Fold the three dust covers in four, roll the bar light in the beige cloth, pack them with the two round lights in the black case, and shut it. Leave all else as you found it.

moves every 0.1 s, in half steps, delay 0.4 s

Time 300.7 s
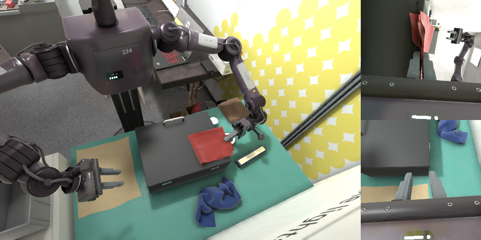C555 R459653297565571526537500407030e349594323 L561681351418516444487401491004e565621442

L499468501509502470500
L500468503510502471500
L500470503510502471500
L500470503508500471500
L500470503508502471500
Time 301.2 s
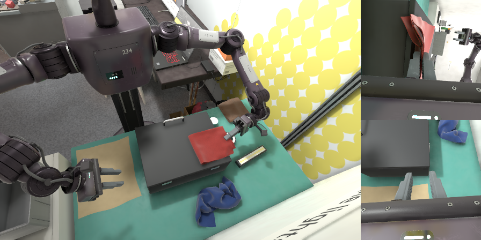C555 R459653297565571526537500407030e349594323 L561676350423533446470406486004e565609446

L500470503509502470500
L500472503509504470500
L502472504508506471500
L502470504508508471500
L502468504508508471500
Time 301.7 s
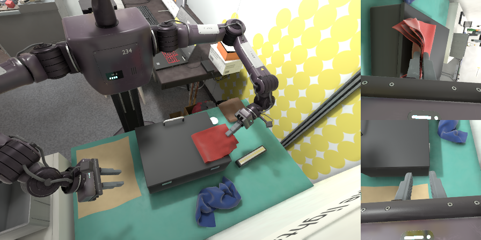C555 R459653297565571526537500407030e349594323 L562668351435557450445419479004e565603451

L502468504508508471500
L502468507508508471500e500472489
L502468507508508471500e500472486
L503468506506508473500
L503470506506508473500
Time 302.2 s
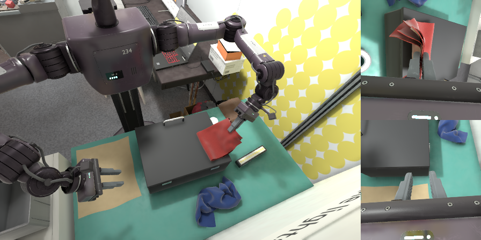C555 R459653297565571526537500407030e349594323 L563661352449575457426437477004e565600450

L504472507508508471500
L504474507508508471500
L503476506508508471500
L503480508508508471500e497472483
L503482508508508471500e495470485
